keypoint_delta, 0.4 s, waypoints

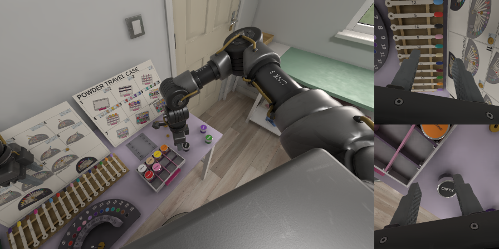R -39 582 351, 0 100 0, -21 0 98, 46. L -506 490 169, 0 100 0, -54 0 84, 46. Base. Camera 671, 0 78 62, 100 0 0

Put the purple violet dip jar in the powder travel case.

R612517616509499505493500491 L500500500 B500500500
